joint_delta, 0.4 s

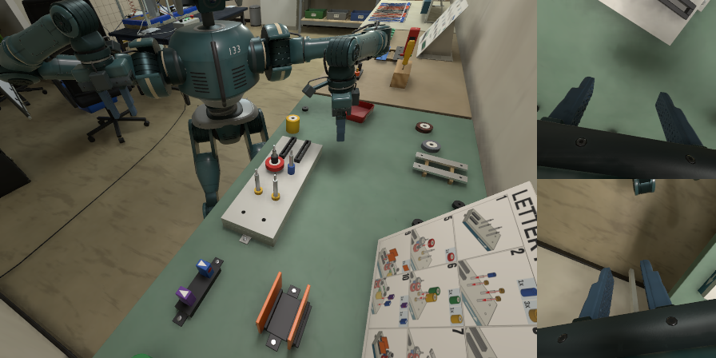R joints 131 69 -93 127 -55 108 -116, 288 -265 242, 0 1 -100, 1 100 1, 33. L joints 107 66 -92 117 -85 102 -63, 400 310 145, 6 12 -99, -92 40 0, 74. Torso joints 285. Base. Camera 942 -17 542, -70 14 -70, 23 97 -5

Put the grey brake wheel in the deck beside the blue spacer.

R500500500500500500501500 L479621480415456481376500 B500500500
